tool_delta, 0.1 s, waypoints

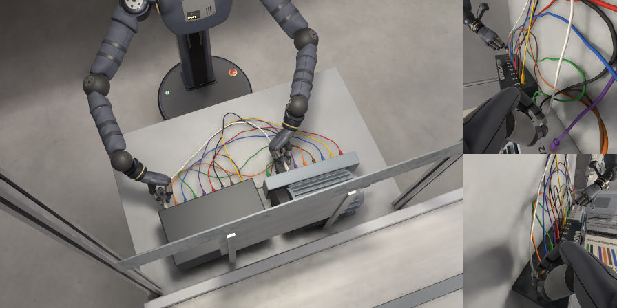R -266 1623 481, 19 66 -72, 92 14 37, 1, tips 13 34 124, 16 57 126, 7 44 67, -10 42 59, -21 40 54. L 172 1623 626, 30 65 -69, 95 -14 29, 2, tips 12 -34 125, 16 -57 126, 6 -44 67, -10 -42 60, -22 -40 54. Base. Camera 1688, -1 93 38, 100 2 0

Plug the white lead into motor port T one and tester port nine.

R500503512497500497499t501505499i501495499m500500499r500500500l500500500 L502499511500497500499t502493499i501507498m500500500r500500500l501499499 B500500500
